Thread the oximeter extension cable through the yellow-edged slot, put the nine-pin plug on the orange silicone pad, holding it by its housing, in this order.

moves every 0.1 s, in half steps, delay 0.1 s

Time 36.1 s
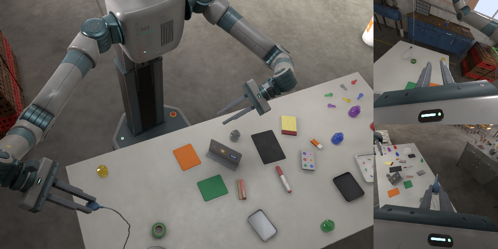C559 R450731327577562484480499402021e390745402 L547771423418546467447461575029e617786516

R585380480497516490500 L503522502512496501500
R600392490497514493500 L502524501512496501500
R612404501497512493500 L502524501512496501500
R621418512497508493500 L502524501512496501500
R627428519496506495500 L502524501512496501500
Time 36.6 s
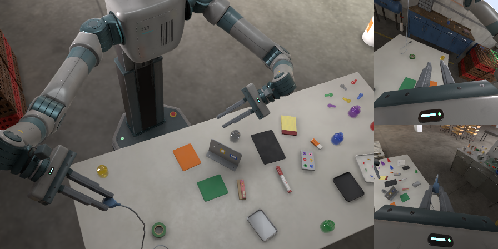C559 R467707322579557476470500405021e405727400 L547776423418548469446454570029e617787516

R632438525498506496500e584470496 L502524501510496500500
R633446530497504498500e587478498 L502524501510496500500
R635462542494500498500 L503524502512496501500
R633480550490496497500 L504524501510496503500
R625508562487492498500 L503522500510496503500
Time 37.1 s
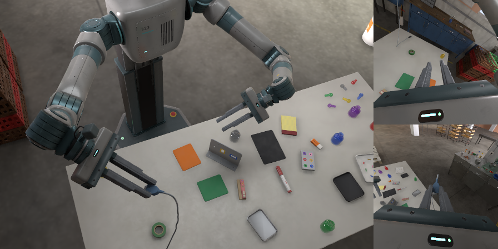C559 R494695327579555472467499406021e421722399 L548782423419551470444448565029e616788517

R616532572483486500500 L500522500512496501500
R597558581480480501500 L500522500512496501500
R580578588479476502500 L500524500512496501500
R563594591478474504500e497608490 L500524500510496500500
R551604590478472504500e493610495 L500526500510496500500e496500495
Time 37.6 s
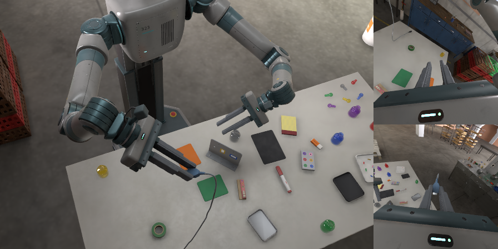C559 R517703341581552472475486404021e427735397 L548787422419552472443442558029e616789517

R545608588477472505500 L497524500512496501500e493506493
R541612588477472505500 L497526500512496501500e491510491
R538612588477472505500 L497526500512496501500
R534614588477470505500 L497526500512496501500
R529616587475470507500 L496528499512496501500
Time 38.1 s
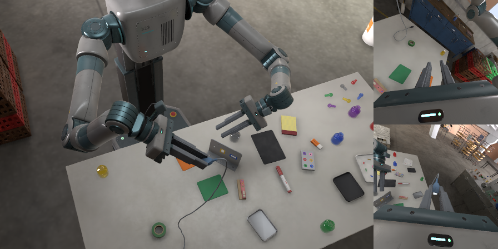C559 R528725359584550479494469405021e423757397 L548793422419553475442437552029e615790516

R523618585475472507500 L494528498512496501500
R518618586475472507500 L492530497510496500500
R511620584477472505500 L490528497510496500500
R507622583477472505500 L485528497507498500500
R501622582477472505500e467586533 L482526497507498500500
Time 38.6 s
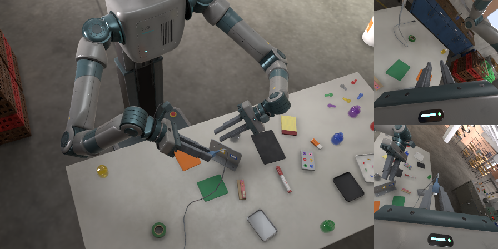C559 R533750376585551486514453413021e417775400 L547799421420555477441433545029e614792515

R498624579477472505500 L481522496
R493624579477472505500 L481518496
R491624579475472507500 L480514498
R489624578475474507500 L480512498
R489624578474474506500 L481510499
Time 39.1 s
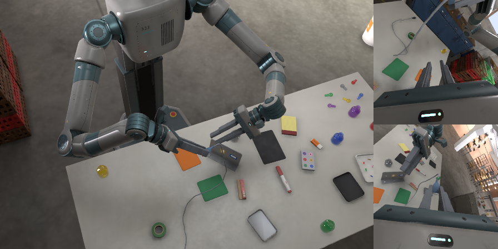C559 R532776392585552494532439427021e408792408 L543804419420555478441431542029e611794514

R489624578477474505500 L484510498
R490618574477474505500 L486508500
R490608566479476505500 L487508498
R492588553483480503500 L488506499
R493564541488486504500 L491504499
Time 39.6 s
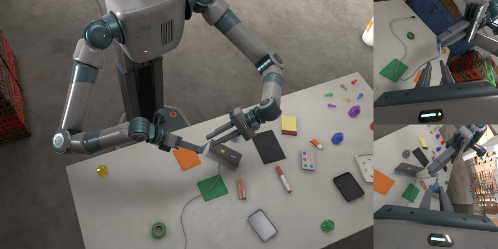C559 R530802407583555500546430446021e399804417 L540806419420556478441431542029e610795513

R496538527493492503500 L493502500
L493502500
hold
hold
hold
